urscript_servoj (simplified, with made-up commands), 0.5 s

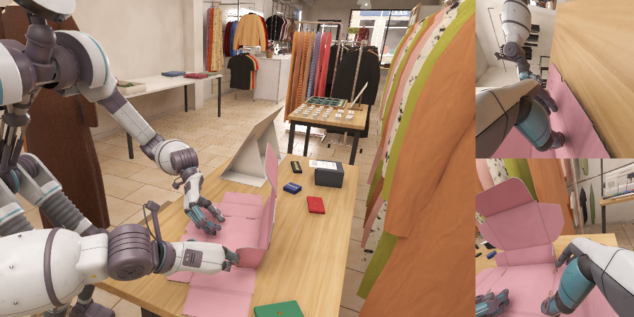R joints 52 52 -34 102 75 -37 38, 738 -200 55, 1 74 -67, 100 0 1, 55, tips 22 7 153, 21 109 154, 8 54 93. L joints 47 31 -42 117 31 -43 -53, 682 -14 23, 78 -6 -62, 0 100 -10, 50, tips 21 -23 153, 30 -93 155, 6 -94 154. Torso joints 418. Base. Camera 918 -781 581, -20 90 -38, 97 24 4
right: servoj([0.9099, 0.9058, -0.5910, 1.7874, 1.3063, -0.6538, 0.6635])
right: rq_move(138)
right: set_thumb([0.022, 0.007, 0.153])
right: set_index([0.021, 0.109, 0.154])
right: set_middle([0.008, 0.054, 0.093])
left: servoj([0.8286, 0.5419, -0.7337, 2.0387, 0.5328, -0.7508, -0.9222])
left: rq_move(147)
left: set_thumb([0.021, -0.023, 0.153])
left: set_index([0.030, -0.093, 0.155])
left: set_middle([0.006, -0.094, 0.154])
set_torso([0.418])
set_base([0.000, 0.000, 0.0000])

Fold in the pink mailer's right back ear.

right: servoj([0.9261, 0.9115, -0.5930, 1.7781, 1.3368, -0.6644, 0.6478])
right: set_index([0.022, 0.109, 0.154])
left: servoj([0.8228, 0.5416, -0.7377, 2.0193, 0.5499, -0.7366, -0.9218])
left: rq_move(141)
left: set_thumb([0.036, -0.020, 0.153])
left: set_index([0.031, -0.094, 0.154])
set_base([0.000, 0.000, 0.0005])
